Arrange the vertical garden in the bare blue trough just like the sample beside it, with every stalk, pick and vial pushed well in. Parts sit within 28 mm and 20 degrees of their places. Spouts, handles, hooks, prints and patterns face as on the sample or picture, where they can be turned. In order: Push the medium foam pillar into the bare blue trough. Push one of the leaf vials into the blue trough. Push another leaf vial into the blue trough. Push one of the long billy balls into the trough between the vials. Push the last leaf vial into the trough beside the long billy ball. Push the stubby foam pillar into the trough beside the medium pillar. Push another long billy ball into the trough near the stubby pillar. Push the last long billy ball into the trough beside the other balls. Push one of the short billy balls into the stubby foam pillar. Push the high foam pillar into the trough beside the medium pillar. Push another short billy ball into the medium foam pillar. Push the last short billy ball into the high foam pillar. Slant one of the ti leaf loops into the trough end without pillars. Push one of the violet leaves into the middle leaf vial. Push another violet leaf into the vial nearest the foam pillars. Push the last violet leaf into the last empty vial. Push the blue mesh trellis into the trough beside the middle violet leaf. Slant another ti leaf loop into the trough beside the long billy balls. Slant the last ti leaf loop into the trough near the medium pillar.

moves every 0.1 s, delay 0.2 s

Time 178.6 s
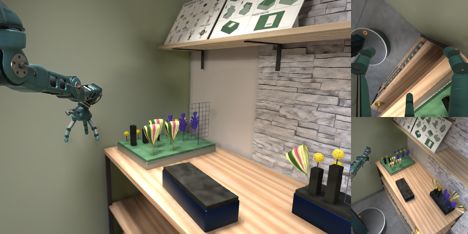C512 R383590546500600500576500565148t500416653i573542653m427542653e392521492

hold
R500500503501501500500t500506500i495497500m505497500
R501499507503502500500t500512500i490494500m510494500
R503498512507502500500t500511500i490494500m510494500
R505499516511501499500t500509500i491495500m509495500
R510498519515499498500t500506500i491495500m509495500
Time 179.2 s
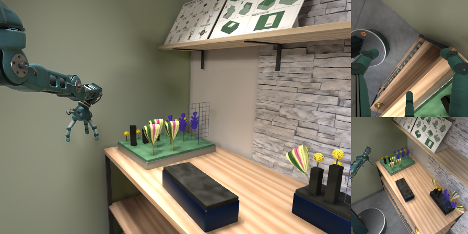C512 R383589549500600505578497563130t500427653i563537653m437537653e392523492

R515495521517498498500t500505500i491495500m509495500
R520493520519498497500t500505500i491495500m509495500
R523490517519497496500t500507500i491495500m509495500
R526488514519496495500t500508500i490494500m510494500
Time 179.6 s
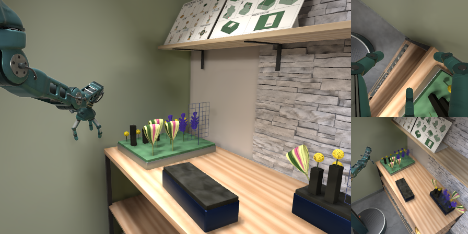C512 R389587558503596528576479562108t500434653i553530653m447530653e394535487

R528485512518495494500t500508500i490494500m510494500
R531484509517495492500t500508500i490494500m510494500
R533482507517494491500t500508500i490494500m510494500
R534481504516493490500t500508500i489494500m511494500
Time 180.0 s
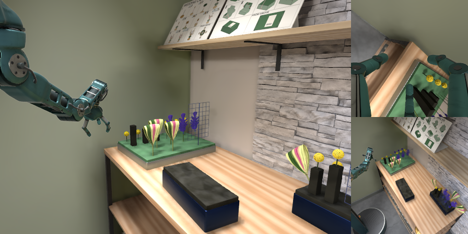C512 R401581564508585553569457558084t500444653i541524653m459524653e398545482

R536480501515493489500t500510500i494497500m506497500
R537480499514493488500t500512500i495497500m505497500
R537479497513493487500t500512500i496498500m504498500
R537479494511493485500t500504499i493496498m507496498
